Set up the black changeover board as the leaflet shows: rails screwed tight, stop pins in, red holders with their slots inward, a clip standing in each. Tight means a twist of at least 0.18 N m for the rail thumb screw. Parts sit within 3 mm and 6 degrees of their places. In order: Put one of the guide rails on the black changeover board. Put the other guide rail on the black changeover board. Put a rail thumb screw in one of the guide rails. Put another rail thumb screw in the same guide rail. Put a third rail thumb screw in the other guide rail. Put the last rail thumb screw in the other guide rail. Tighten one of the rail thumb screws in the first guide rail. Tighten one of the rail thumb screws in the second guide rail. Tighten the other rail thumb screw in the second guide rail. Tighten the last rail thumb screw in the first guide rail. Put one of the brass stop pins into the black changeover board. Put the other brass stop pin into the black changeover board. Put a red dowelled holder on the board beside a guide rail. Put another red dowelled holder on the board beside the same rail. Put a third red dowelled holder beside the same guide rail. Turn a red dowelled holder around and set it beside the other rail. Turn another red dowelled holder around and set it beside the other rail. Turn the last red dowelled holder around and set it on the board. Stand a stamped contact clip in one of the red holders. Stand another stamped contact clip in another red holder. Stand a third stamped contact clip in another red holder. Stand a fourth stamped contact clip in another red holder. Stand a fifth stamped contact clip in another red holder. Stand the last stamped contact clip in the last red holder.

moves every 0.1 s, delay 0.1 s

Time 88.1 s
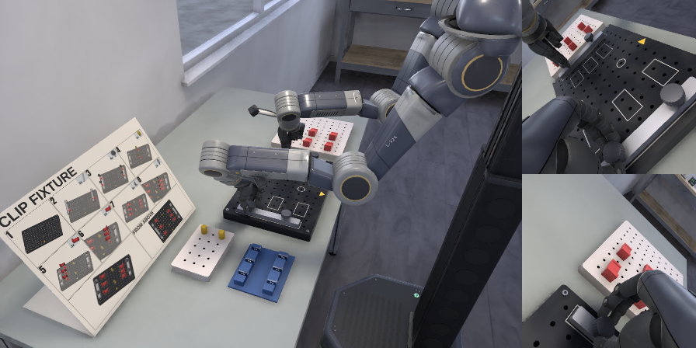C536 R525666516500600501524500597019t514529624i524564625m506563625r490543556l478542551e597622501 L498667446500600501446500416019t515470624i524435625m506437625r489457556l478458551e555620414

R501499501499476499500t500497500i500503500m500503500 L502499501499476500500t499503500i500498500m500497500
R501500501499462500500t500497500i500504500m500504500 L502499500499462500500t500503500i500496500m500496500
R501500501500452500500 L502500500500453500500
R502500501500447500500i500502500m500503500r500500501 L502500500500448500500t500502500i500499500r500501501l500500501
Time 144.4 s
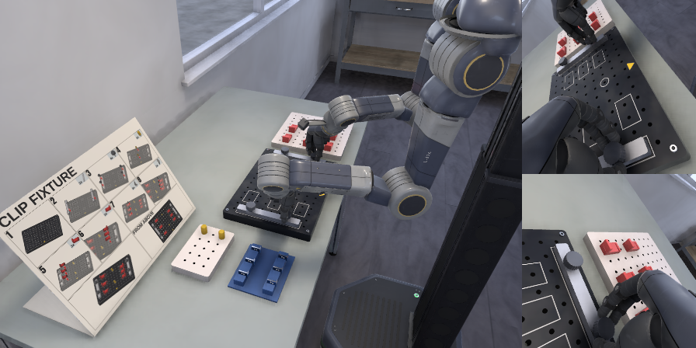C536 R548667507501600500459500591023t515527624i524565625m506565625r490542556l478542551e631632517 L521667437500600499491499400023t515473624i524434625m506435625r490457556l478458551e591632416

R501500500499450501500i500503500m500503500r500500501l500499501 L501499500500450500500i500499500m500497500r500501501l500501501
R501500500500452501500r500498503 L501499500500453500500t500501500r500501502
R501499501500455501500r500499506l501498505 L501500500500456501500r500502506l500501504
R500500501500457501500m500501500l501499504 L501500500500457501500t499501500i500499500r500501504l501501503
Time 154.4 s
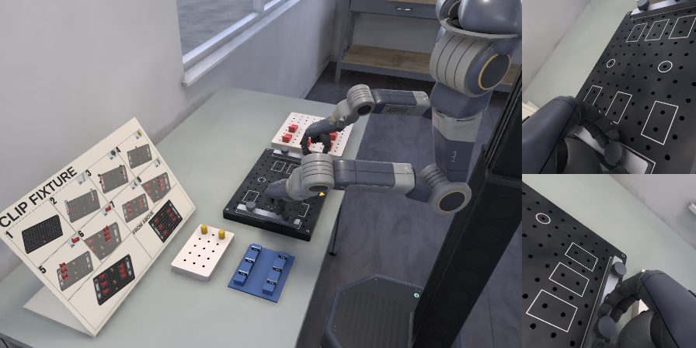C536 R549667507502600500407502538027t515526624i523569626m506568625r490542558l478541553e646631513 L521667437500600500563500422029t515476624i524432625m506432625r490458557l478459552e607631419

R500500501500458501500l501500503 L501501501499459500500t500499500l501501503e532490515
R500499501499458501500t500499500r500500504l500500503 L502501500499458500500r500500502l500501504e528489522
R500499501499457501500r500500503l500500502 L502500500499456500500r500500502e522486534
R500500500499455500500 L502500501499455500500r500500502l500500503e515485540
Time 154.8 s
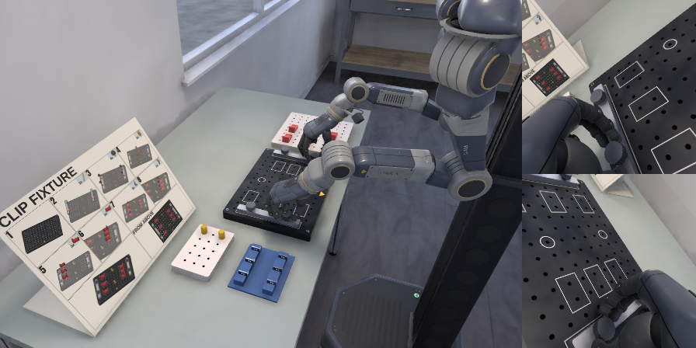C536 R548667507501600500406501466029t515525624i523569626m507568625r490541564l478540557e647631511 L522667436501600500599499484029t515475624i524431625m506431625r490459563l478461558e623626431

R500500500500452500500r500500502 L501500501499454500500r500500502
R501499499500451500500l500500501 L501501501500452500500r500500502l501500501e498485542
R501499499499449500500 L501500500499449500500r500500502
R501500499499447499500t500502500i500496500m500497500l501499501 L501499501499448500500t500497500i500502500m500502500
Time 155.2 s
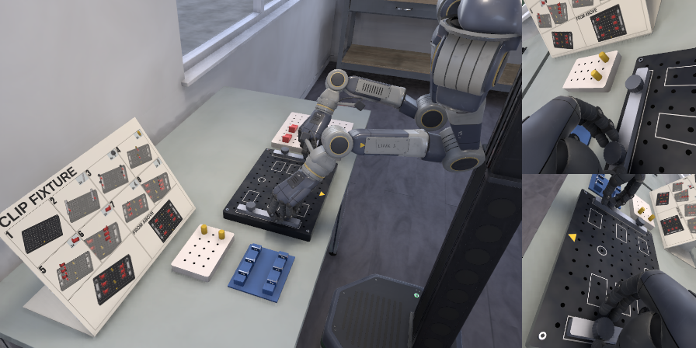C536 R548667507500600500454500411029t515525624i523569626m507568625r490541566l478540559e629632516 L522668437501600501583499555029t515475624i524431625m506431625r490459565l479461559e623619450

R501500500500452499500t500504500i500495500m500496500l501499501 L500499500499453501500t500495500i500504500m500504500e472489535
R501499500500460499500i500494500m500496500 L500499499499461501500
R501499499500476499500t500504500m500496500 L501499499499476500500t499499500i500504500m500504500
R501499499500492500500t500502500i500498499m500499500 L501499499500491500500t500498499i500499500m500499500
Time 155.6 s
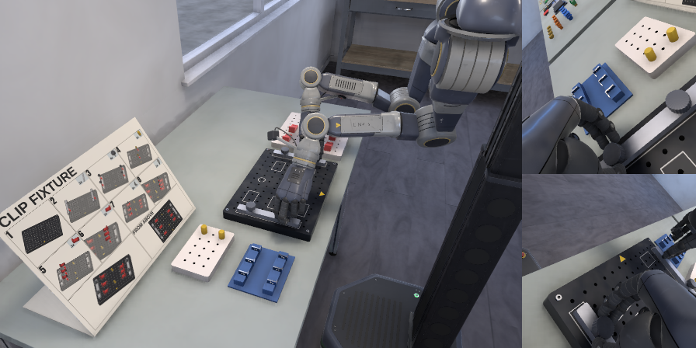C536 R548667507500600500508500400022t515527624i524565626m507564625r490541566l479539559e616630521 L521667437500600500542500591023t515473625i524435625m506435625r490459566l479461559e614615461

Rt500509498i499494498m499497499r500500498l500500498 Lt501491498i499502499m500502499r500500499l500499499
Rt501516495i499491497m499494497r500500497 Lt502483495i499505498m499505498r500500497l500500497
Rt502517494l501500497 Lt502478493i499509497m499508497l501500497
R501499499500504500500t502517495i499491498m500494498r500500497 L500500498500505500500i499508498r500500497l501500497
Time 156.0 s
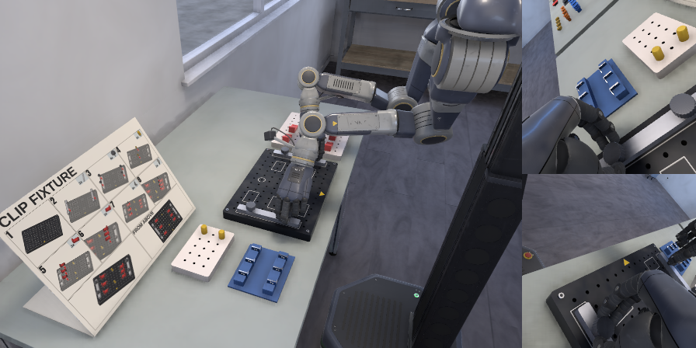C536 R548667507500600500511500401018t515529624i524563625m506562624r490541564l479539558e614630522 L522667437500600500539500592019t515470624i523436625m506436624r490459564l479461558e612614463

R501499498501519500500t502513497r500500497l501501497 L500500498500520500500i499509498m500507498r500500497l501499497
R501499498501534500500 L501500498500535500500
R501500499500545500500t502514496m500495498r500500497l500500498 L501501497500546500500r500500497l500500498
R501500499500551500500t503514496i499493498l500500498 L500501498500551499500m500507497l500500498
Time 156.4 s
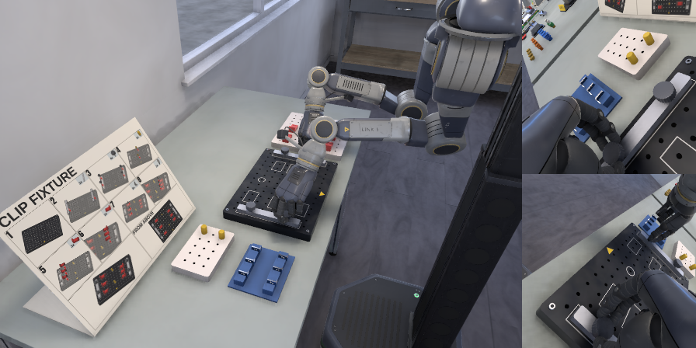C536 R548667507500600500474500403018t514529624i524562626m506562624r491540561l479540555e621631519 L522667437500600500570500571018t515469624i524437625m506437624r491459560l479460554e618617456

R501500499501552500500r499500497l500500498 L500500498500552499500r499499497l500500498
R501500499501550500500 L500500498500550500500
R501500499500547500500t504512497i498494498m500496499r500501498l500501499 L499500498500547500500
R501500499500544500500l500501499 L499500499501545500500i498509497r500499498l500499499
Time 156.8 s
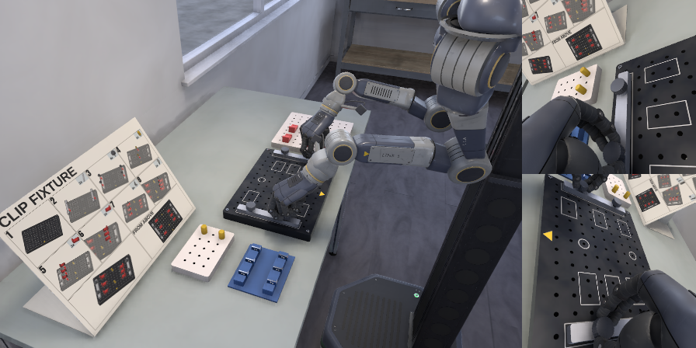C536 R548667507501600500414501449018t514529624i524562626m506562624r490540558l479540552e641632513 L522667437501600499600499503018t516470624i524436625m506437624r490459558l479460552e625623437

R501500499501543500500t504511497r500501499 L499500499501544500500e481511479
R501500499501542500500r499501499l500501499 L499499499500543501500
R501500498501542500500 L499499500500543501500
R501500498501542500500r500501499 L499499500501543500500t500481494m500506498r500499500l500499499
